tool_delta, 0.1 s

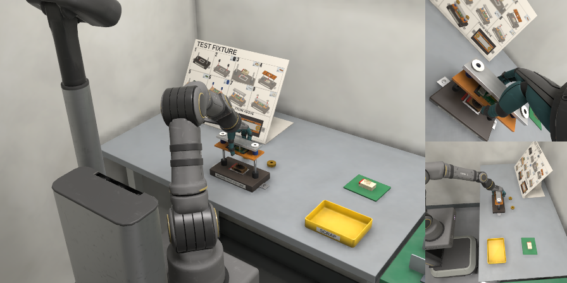R 39 844 1408, -1 100 0, 65 0 76, 50, tips 12 8 104, 20 71 105, 5 71 105. Base. Camera 952, -3 50 86, 100 5 0

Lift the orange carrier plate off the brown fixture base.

R501525499500500500485t502523497i499488499m500488498
